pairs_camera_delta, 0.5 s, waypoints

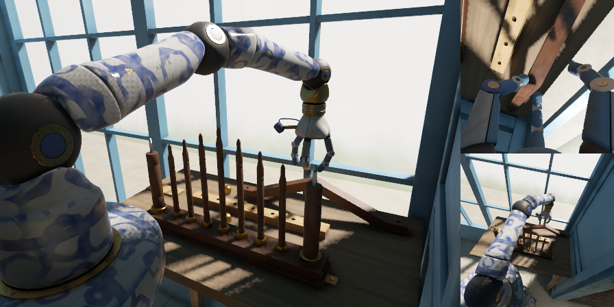R 222 38 863, 4 94 33, 54 -29 79, 58, tips 0 -25 147, 55 31 147, -20 11 147. Base. Camera 473, -4 -94 -34

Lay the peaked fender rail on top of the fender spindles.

position x=+17 y=+7 z=+2 rotation rx=+0.8 ry=-0.7 rz=-0.5 grip=-1 index index_x=+0 index_y=+0 index_z=+0 middle middle_x=-1 middle_y=+0 middle_z=+0
